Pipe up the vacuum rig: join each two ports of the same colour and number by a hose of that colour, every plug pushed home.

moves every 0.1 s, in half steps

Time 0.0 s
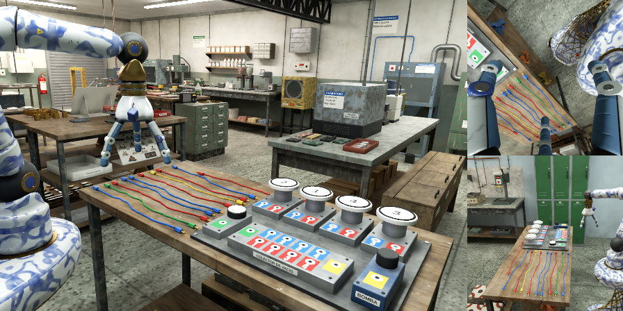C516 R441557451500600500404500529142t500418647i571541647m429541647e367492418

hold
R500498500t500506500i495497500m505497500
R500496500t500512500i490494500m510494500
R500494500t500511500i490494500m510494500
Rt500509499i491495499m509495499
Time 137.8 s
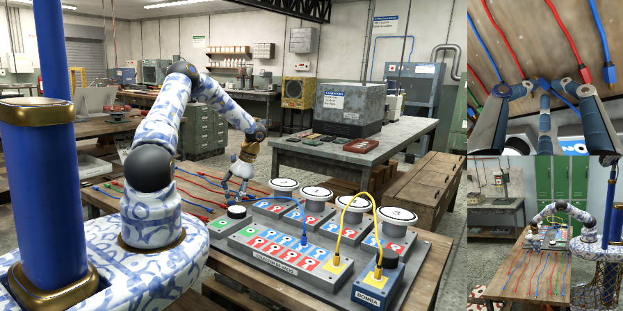C516 R503618536473596502596527492025t500480646i518510646m482510646e462511501

R500516498
R500514498
R500508500502500500500
R500504500
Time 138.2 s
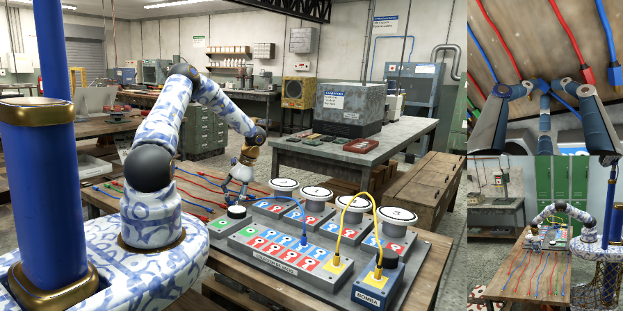C516 R503621536473596503596527492024t500480646i518510646m482510646e463512502

R496504501
R492504501
hold
Rt500499501
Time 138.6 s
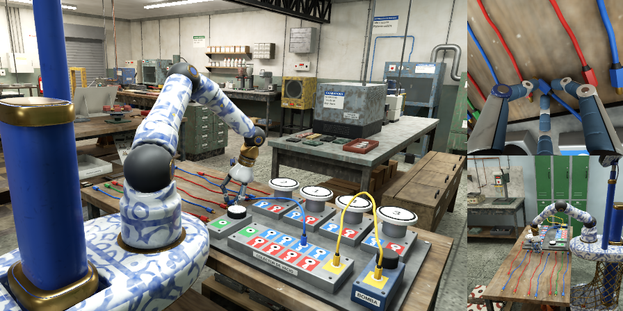C516 R502621536473596503596527492024t500480646i518510646m482510646e463512502

hold
hold
R496502499499500504500i497499500m503498500
R494502501501500508500i497498500m504498500
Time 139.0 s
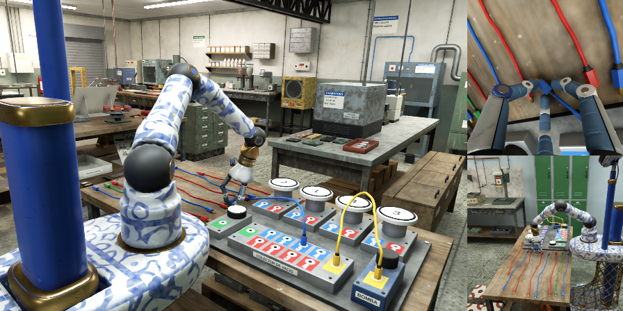C516 R502621536471596503595529491023t500480647i517510646m484509647e463512502

R494502501500500510500t500499500i496498500m504498500
R496502501500500512500i496498500m505498500
R494502501502500512500i496498500m504498500
R494502501502500511500t500501499i499500499m502499499
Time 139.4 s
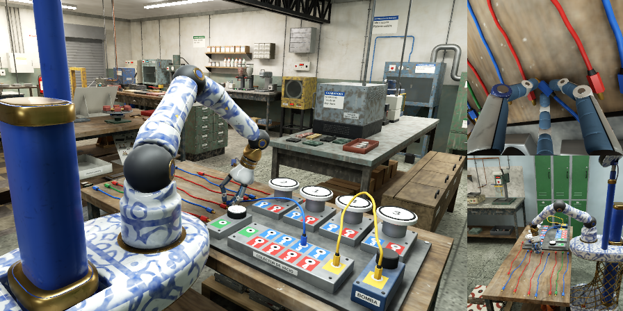C516 R500622536463593504592537492019t500479647i514508647m487507647e467514502

Rt500506498i494497497m506497497
Rt500510497i489494494m511494494
Rt500511496i487493493m513493492
Rt500509496i487493493m513493492
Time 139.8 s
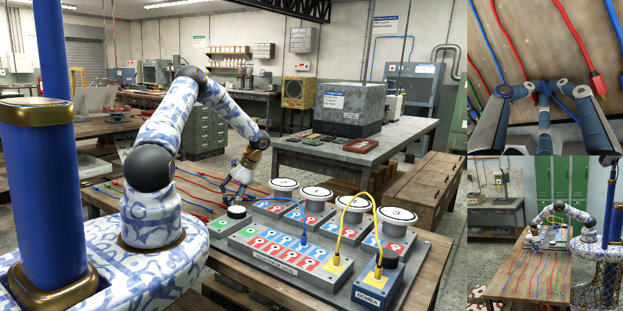C516 R500622536462592504592539492013t500484645i514506646m488505646e468514502

Rm513495493
R500500500t500509496i482492490m516494491
R500496500t500509496i481492489m517493490
R500490500m518494490
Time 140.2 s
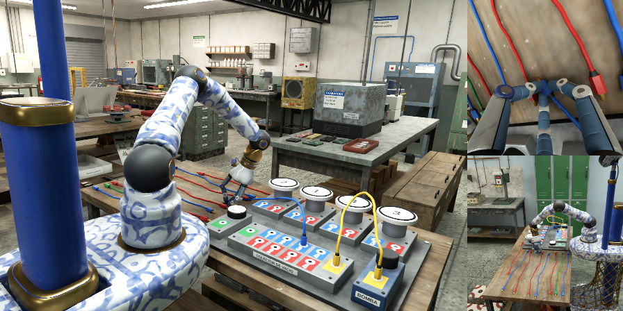C516 R500621536462592504592539492011t500486644i513506646m489504645e468514502

R500484500m518494489
R500478498i481492488m518495489
R500474498i480492488
R500480500
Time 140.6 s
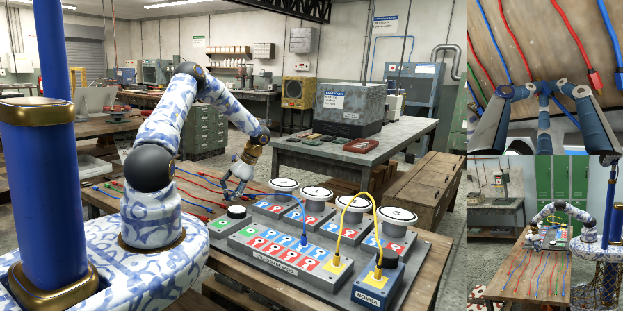C516 R500617536462592504592538492011t500486644i513506645m489504645e467511501

R500490500i480493489m519496490
hold
Rm519497490
Ri480493488m520497489
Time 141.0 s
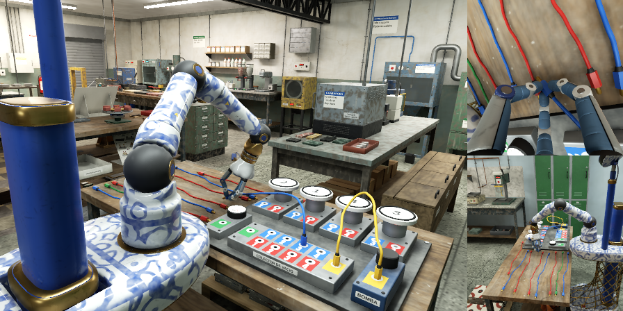C516 R500616536462592504592538492011t500487644i513506646m489505645e467511500

R500498500t500508496i477492486m522495487
R502490498t500509495i476491484m523495486
R507478493i475491484
R512460486i476491485
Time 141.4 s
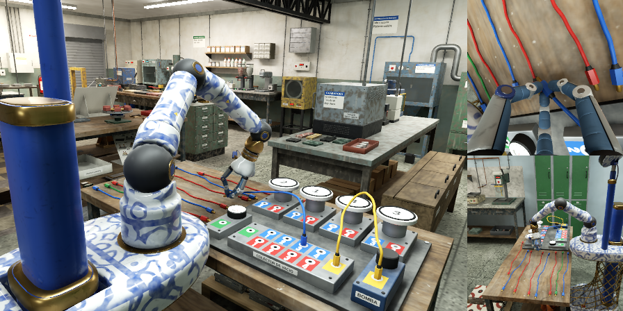C516 R501613535462592504592538492010t500487644i513507646m489505645e467510499

R522444475499498496500t500508496i477492486m524495486
R536430465498500488500e484462471
R546424457497500479500t500507496i476492485
R553426450497500469500m524495485
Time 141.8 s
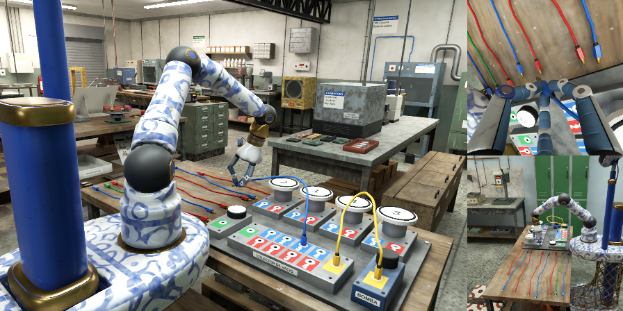C516 R509599528472596503596528492010t500487643i513507646m489505645e464501493

R559434447494500461500
R561444447493500456500t500507497
R561452449494500452500t500506497e449468465
R561460449494500450500e446474471
